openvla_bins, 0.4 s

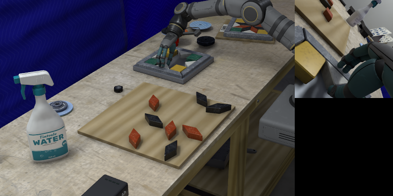R 67 -131 1789, -14 95 28, -57 15 -81, 33, tips 12 17 104, 20 62 105, 6 63 105. Base. Camera 802, -4 -87 -49

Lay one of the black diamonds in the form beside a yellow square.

127 115 121 128 128 128 109 128 127 128 128 128 128 128 128 128 128 128 128
